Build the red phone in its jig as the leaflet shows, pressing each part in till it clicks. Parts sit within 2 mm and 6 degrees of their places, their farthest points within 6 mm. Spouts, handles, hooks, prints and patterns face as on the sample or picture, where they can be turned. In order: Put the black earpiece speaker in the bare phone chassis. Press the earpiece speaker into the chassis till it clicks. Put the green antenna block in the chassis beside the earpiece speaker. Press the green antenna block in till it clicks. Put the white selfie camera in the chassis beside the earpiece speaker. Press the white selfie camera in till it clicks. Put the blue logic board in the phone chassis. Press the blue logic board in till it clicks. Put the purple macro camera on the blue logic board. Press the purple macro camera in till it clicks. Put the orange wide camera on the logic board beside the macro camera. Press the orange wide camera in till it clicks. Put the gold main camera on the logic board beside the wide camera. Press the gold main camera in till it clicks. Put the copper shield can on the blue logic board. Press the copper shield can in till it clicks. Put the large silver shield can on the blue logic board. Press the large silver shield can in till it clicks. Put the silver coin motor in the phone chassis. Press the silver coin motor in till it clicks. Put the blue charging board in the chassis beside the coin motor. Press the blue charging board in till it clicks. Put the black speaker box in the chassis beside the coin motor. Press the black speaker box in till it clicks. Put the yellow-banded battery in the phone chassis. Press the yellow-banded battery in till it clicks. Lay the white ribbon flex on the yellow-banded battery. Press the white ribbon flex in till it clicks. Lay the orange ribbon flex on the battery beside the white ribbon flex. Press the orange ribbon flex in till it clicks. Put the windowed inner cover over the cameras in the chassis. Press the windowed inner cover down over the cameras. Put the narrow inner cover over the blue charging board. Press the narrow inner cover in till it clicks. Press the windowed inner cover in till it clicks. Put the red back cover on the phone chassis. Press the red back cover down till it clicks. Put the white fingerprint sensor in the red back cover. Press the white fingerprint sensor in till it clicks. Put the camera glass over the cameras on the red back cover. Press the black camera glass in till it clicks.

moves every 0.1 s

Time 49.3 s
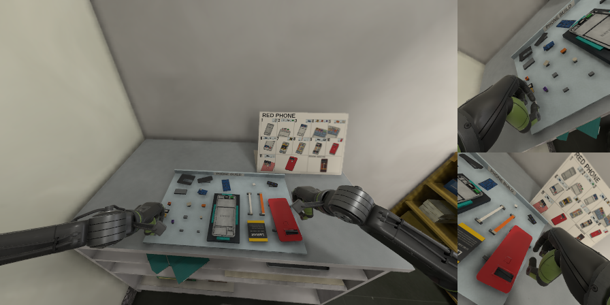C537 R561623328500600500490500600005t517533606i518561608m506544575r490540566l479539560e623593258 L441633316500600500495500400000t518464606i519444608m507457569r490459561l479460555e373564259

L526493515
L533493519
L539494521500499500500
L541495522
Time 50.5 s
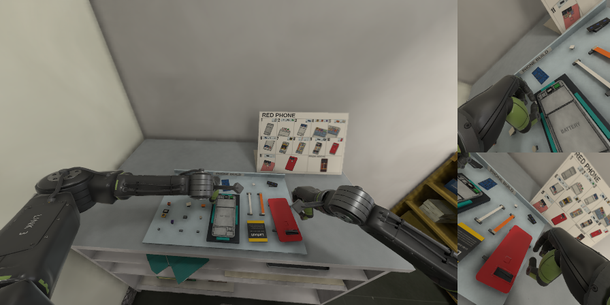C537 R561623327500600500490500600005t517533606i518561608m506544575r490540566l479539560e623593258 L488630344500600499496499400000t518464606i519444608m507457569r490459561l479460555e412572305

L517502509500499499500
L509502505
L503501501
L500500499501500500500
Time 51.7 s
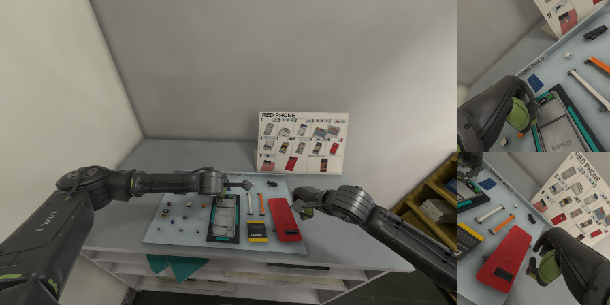C537 R561623327500600500490500600005t517533606i518561608m506544575r490540566l479539560e623593258 L493631347500600500497500400000t518464606i519444608m507457569r490459561l479460555e417573307

hold
hold
L498501499
L497504499
L497505499
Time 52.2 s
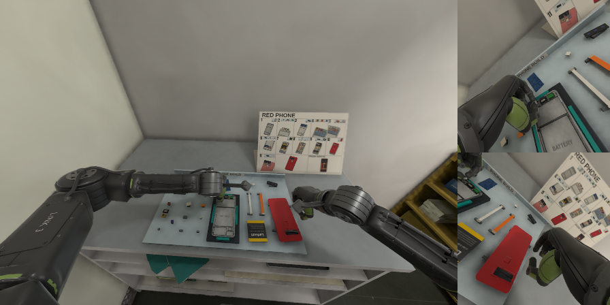C537 R561623327500600500490500600005t517533606i518561608m506544575r490540566l479539560e623593258 L493632347500600500497500400000t518464606i519444608m507457569r490459561l479460555e416574307

L498504500
L499503500
L500502499
hold
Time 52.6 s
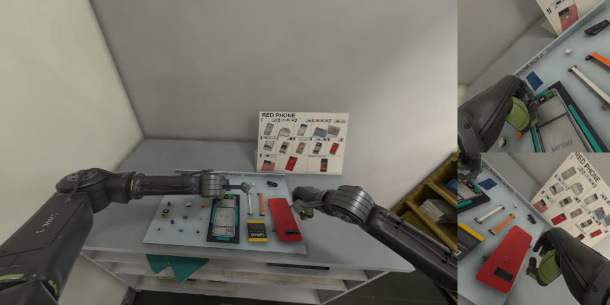C537 R561623327500600500490500600005t517533606i518561608m506544575r490540566l479539560e623593258 L492634347500600500497500400000t518464606i519444608m507457569r490459561l479460555e416575306

hold
Lt500499500i500501500
L499498498t500501500i500499500
Lt500504500i500497500
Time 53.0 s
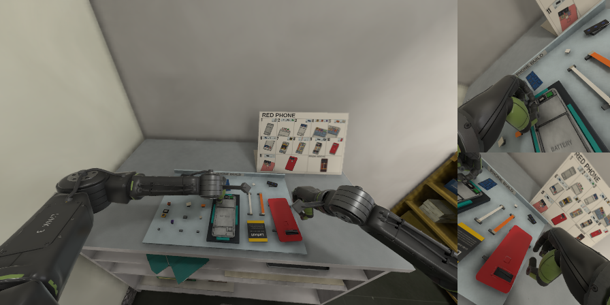C537 R561623327500600500490500600005t517533606i518561608m506544575r490540566l479539560e623593258 L492634347500600500497500400000t518464606i519444608m507457569r490459561l479460555e416575306

Li500497500
L499498499t500502500i499496500m500500502r500500502l500500501
L499496499m500500504l500501502
L497493498l500501503
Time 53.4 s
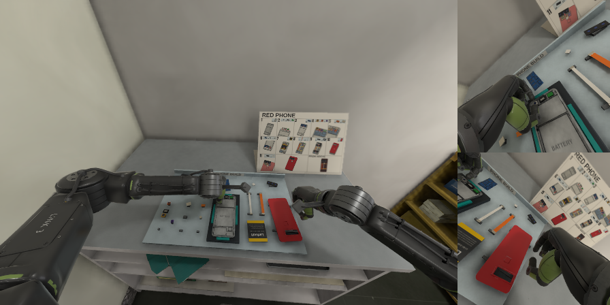C537 R561623327500600500490500600005t517533606i518561608m506544575r490540566l479539560e623593258 L492633346500600500497500400004t518467606i518439608m507457571r490459562l478460557e416574306

L495492497r500500502
L496494498m499500502r500500502l500500502
Lr500500502
hold
Lm500499501r500501501
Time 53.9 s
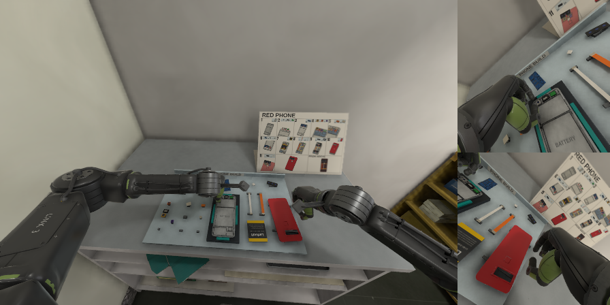C537 R561623327500600500490500600005t517533606i518561608m506544575r490540566l479539560e623593258 L491631346500600500497500400004t517467606i518439608m506457574r490459565l478461559e415573306

Lt500495500i501505500r500501501
L500500499
L500501500i501505500
L500502500i500505500
